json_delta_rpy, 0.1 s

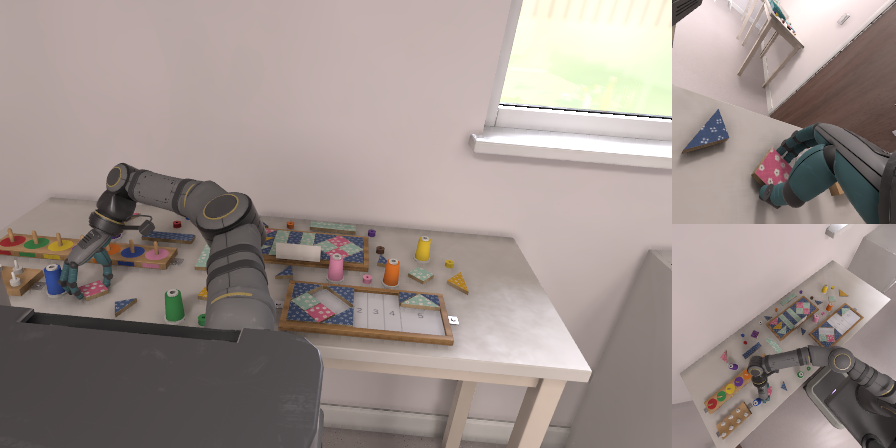R 404 375 15, 0 0 -100, -77 64 0, 39, tips 13 12 105, 20 64 106, 5 64 105. Base. Camera -311 -109 567, 89 2 -46, 6 -100 7

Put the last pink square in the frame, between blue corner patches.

{"arm": {"position": {"x": -0.4, "y": -0.7, "z": 6.8}, "grip": 0.31}}
